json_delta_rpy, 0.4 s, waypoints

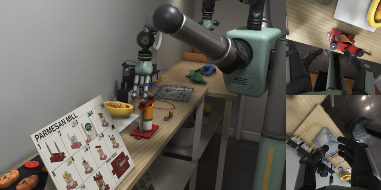R 456 -499 321, 0 0 -100, -90 44 0, 24, tips 0 -22 144, 23 20 146, 0 20 146, -23 19 146. L 424 301 209, 0 1 -100, 37 -93 -1, 58, tips 0 39 144, 23 -100 132, 0 -37 146, -23 -102 129. Base. Camera -343 1678 697, 46 -83 -30, -87 -50 5

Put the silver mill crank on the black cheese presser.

{"right": {"position": {"x": 0.2, "y": 0.0, "z": -0.1}, "thumb": {"thumb_x": 0.0, "thumb_y": 0.1, "thumb_z": -0.1}, "index": {"index_x": 0.0, "index_y": -0.8, "index_z": 0.0}, "middle": {"middle_x": 0.0, "middle_y": -0.1, "middle_z": 0.5}, "ring": {"ring_x": 0.0, "ring_y": -0.5, "ring_z": 0.0}}, "left": {"position": {"x": 0.6, "y": 0.1, "z": 15.1}, "rotation": {"roll": 0.0, "pitch": 0.2, "yaw": -0.1}, "grip": 0.48, "thumb": {"thumb_x": 0.0, "thumb_y": 0.7, "thumb_z": 0.0}, "index": {"index_x": 0.0, "index_y": -4.2, "index_z": -4.1}, "middle": {"middle_x": 0.0, "middle_y": -0.5, "middle_z": 0.0}, "ring": {"ring_x": 0.0, "ring_y": 0.1, "ring_z": 0.1}}, "base": {"forward": 0.2, "left": 0.0, "turn_left": 0.0}}
